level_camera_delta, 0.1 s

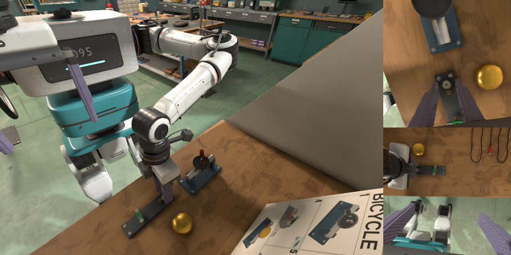R -259 210 257, 0 100 0, -79 0 -61, 128. L -86 490 292, 0 100 -1, 62 0 -79, 34. Base. Camera 529, -1 63 78, 100 1 0

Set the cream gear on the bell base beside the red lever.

R500500500 L499508500500488500500 B500500500
